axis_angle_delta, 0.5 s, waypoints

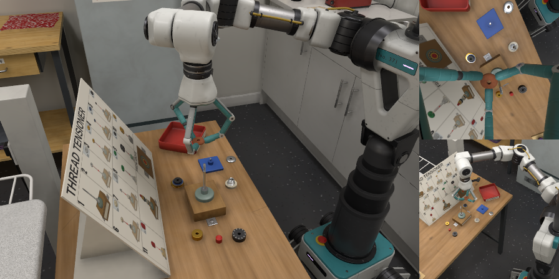R 593 -87 130, 0 0 -100, -32 95 0, 24, tips 0 -18 166, 16 9 166, -16 9 166. Camera 867 518 640, -36 -73 -58, -90 44 1

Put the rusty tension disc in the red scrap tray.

position: -2.7 -13.6 -1.1; rotation: -0.03 0.04 -1.00 9.0; gripper: 0.9; thumb: 0.0 0.7 -0.3; index: -0.8 -0.7 -0.4; middle: 0.9 -0.6 -0.5
